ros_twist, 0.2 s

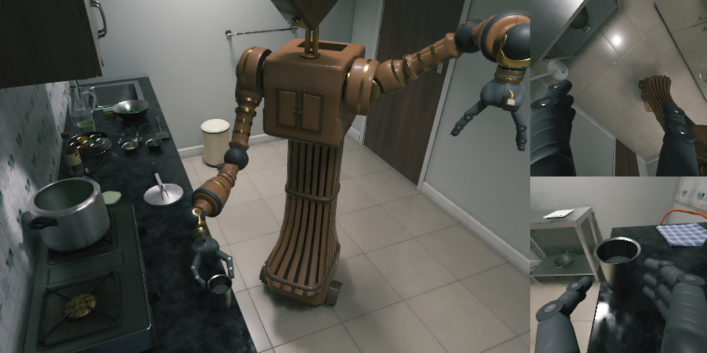R 767 -39 73, 63 70 -34, 74 -67 0, 76, tips 0 -49 145, 23 45 147, 0 45 147, -23 45 147. L 424 602 537, 0 0 -100, 0 -100 0, 126, tips 0 76 145, 23 -74 147, 0 -74 147, -23 -74 147. Camera 1448 439 983, -76 -34 -55, -41 91 -1

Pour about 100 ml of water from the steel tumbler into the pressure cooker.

right_twist: {linear: {x: 0.100, y: 0.110, z: -0.053}, angular: {x: 0.00, y: 0.00, z: 0.00}}
right_gripper: {position: 0.061}
right_thumb: {thumb_x: 0.000, thumb_y: 0.016, thumb_z: 0.001}
right_index: {index_x: 0.000, index_y: -0.030, index_z: 0.000}
right_middle: {middle_x: 0.000, middle_y: -0.030, middle_z: 0.000}
right_ring: {ring_x: 0.000, ring_y: -0.030, ring_z: 0.000}
left_twist: {linear: {x: 0.003, y: -0.001, z: -0.001}, angular: {x: 0.00, y: 0.00, z: 0.00}}
left_gripper: {position: 0.126}
left_thumb: {thumb_x: 0.000, thumb_y: 0.000, thumb_z: 0.000}
left_index: {index_x: 0.000, index_y: 0.000, index_z: 0.000}
left_middle: {middle_x: 0.000, middle_y: 0.000, middle_z: 0.000}
left_ring: {ring_x: 0.000, ring_y: 0.000, ring_z: 0.000}
